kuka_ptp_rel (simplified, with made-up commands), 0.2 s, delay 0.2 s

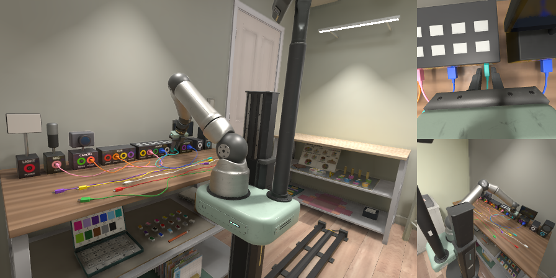R joints 82 49 -45 90 67 44 -67, -165 -629 53, 0 -43 -90, -100 -1 0, 21. Torso joints 466. Base. Camera 655 490 364, -70 -70 -17, -71 70 6

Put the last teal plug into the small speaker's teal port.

PTP_REL {A1 -1.73, A2 -3.27, A3 -2.16, A4 3.58, A5 -0.87, A6 0.59, A7 -1.08}
